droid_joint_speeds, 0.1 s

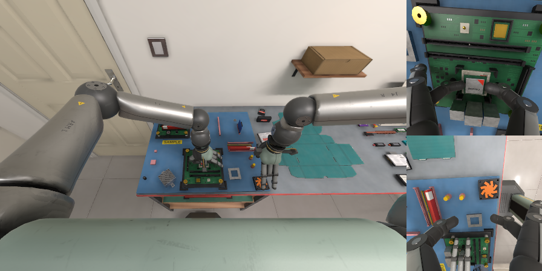R joints 110 52 -125 134 -69 -4 -15, 373 -251 134, 0 -1 -100, -100 -5 0, 56, tips 0 -38 135, 23 101 131, 0 36 136, -23 102 129. L joints 85 12 -110 102 -67 -8 89, 423 -6 40, -2 -6 -100, -2 100 -6, 33, tips 0 27 129, 23 -90 139, 0 -24 131, -23 -89 139. Torso joints 774. Base. Head 0 54. Camera 128 -2 691, 58 0 -81, 0 -100 0

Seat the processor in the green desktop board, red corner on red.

[0.00, 0.00, 0.00, -0.01, 0.00, 0.01, -0.01, 0.56, 0.000, 0.000, 0.000, 0.000, 0.000, 0.000, 0.000, 0.000, 0.000, 0.000, 0.000, 0.000, -0.02, -0.02, -0.01, -0.05, 0.01, 0.00, -0.02, 0.85, 0.000, 0.000, 0.000, 0.000, 0.000, 0.000, 0.000, 0.000, 0.000, 0.000, 0.000, 0.000, -0.001, 0.000, 0.000, 0.00, 0.00, 0.00]
